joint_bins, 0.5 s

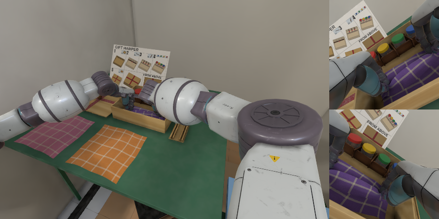R joints 128 17 -109 76 -123 60 -101, 951 20 835, 7 -1 -100, 99 -9 7, 0, tips 20 58 150, 30 69 154, 6 65 152. L joints 98 37 -61 82 46 -65 35, 954 204 835, 7 -1 -100, -99 9 -7, 0, tips 20 -49 154, 30 -64 155, 6 -62 155. Torso joints 338. Base. Camera 312 -190 1376, 77 22 -60, 29 -96 1

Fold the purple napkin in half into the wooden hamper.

130 128 129 127 130 129 125 0 128 128 128 128 128 128 128 128 128 130 127 129 127 129 126 127 0 128 128 128 128 128 128 128 128 128 128 128 128 128
